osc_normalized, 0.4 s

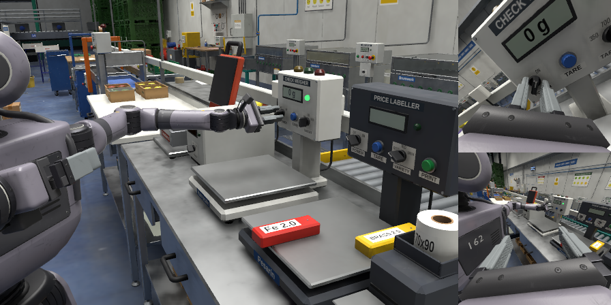R 364 -110 359, -19 98 -7, 94 20 28, 94. L 412 803 248, 70 72 0, 50 -49 -72, 26. Camera 790 -513 543, -37 88 -30, 92 38 -3

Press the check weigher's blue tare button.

[0.000, 0.000, 0.000, 0.000, 0.000, 0.000, -1.00, -0.109, -0.184, 0.001, -0.056, -0.061, -0.001, 1.00]
